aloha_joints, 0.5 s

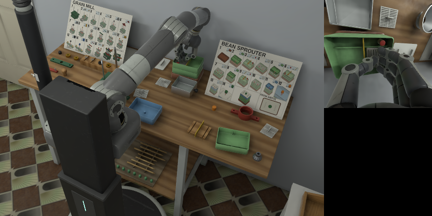R joints 16 66 29 53 -35 80 -117, 783 21 119, -4 25 -97, -11 96 26, 1, tips 0 -13 175, 30 6 177, 0 12 179, -30 7 177. Torso joints 817. Base. Camera -669 -621 1282, 63 33 -70, 48 -87 2
[0.285, 1.161, 0.505, 0.920, -0.618, 1.390, -2.042, 0.01, 0.000, -0.013, 0.175, 0.030, 0.006, 0.177, 0.000, 0.012, 0.179, -0.030, 0.007, 0.177, 0.817, 0.000, 0.000, 0.000]

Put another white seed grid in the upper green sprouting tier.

[0.285, 1.161, 0.505, 0.919, -0.618, 1.391, -2.042, 0.05, 0.000, -0.016, 0.175, 0.030, 0.013, 0.178, 0.000, 0.015, 0.179, -0.030, 0.013, 0.178, 0.817, 0.000, 0.000, 0.000]
